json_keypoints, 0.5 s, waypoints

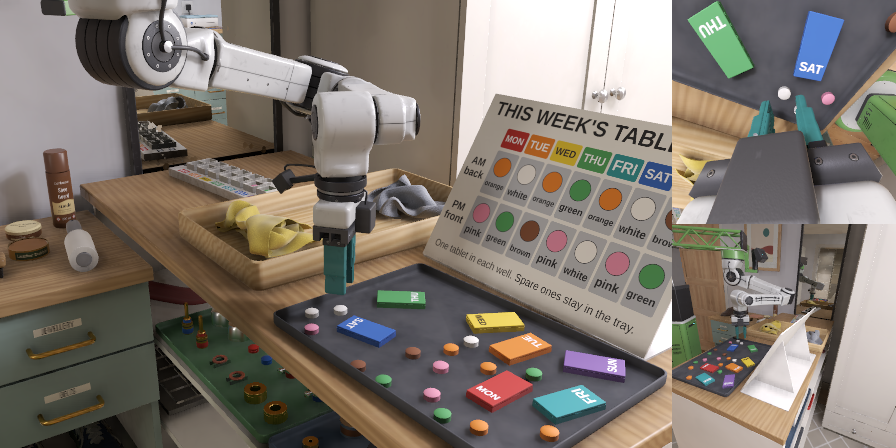R 413 -265 57, 0 1 -100, -97 -23 0, 30. Base. Camera -364 -707 464, 81 47 -34, 50 -87 0
{"arm": {"points": [412.8, -266.0, 176.6, 437.1, -259.3, 56.6, 388.0, -271.0, 56.6]}, "base": [0.0, 0.0, 0.000]}

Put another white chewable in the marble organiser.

{"arm": {"points": [412.1, -266.9, 155.0, 436.6, -260.7, 35.0, 387.4, -272.1, 35.0]}, "base": [0.1, -0.1, 0.000]}
